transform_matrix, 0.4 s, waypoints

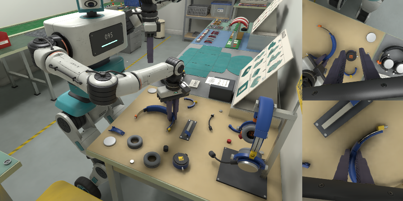R 453 22 13, 0 4 -100, -63 -78 -3, 15. L 288 105 237, 0 0 -100, -58 82 0, 34. Base. Camera 746 -636 592, -43 71 -56, 86 52 -1
right matrix: 0.779 -0.627 -0.003 0.453 -0.626 -0.779 0.043 0.022 -0.029 -0.032 -0.999 0.013; gripper: 0.015
left matrix: -0.818 -0.575 -0.002 0.288 -0.575 0.818 0.003 0.105 0.000 0.003 -1.000 0.237; gripper: 0.034
base: 0.000 0.000 0.000

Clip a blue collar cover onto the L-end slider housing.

right matrix: 0.779 -0.626 -0.004 0.453 -0.626 -0.779 0.044 0.023 -0.030 -0.032 -0.999 0.014; gripper: 0.028
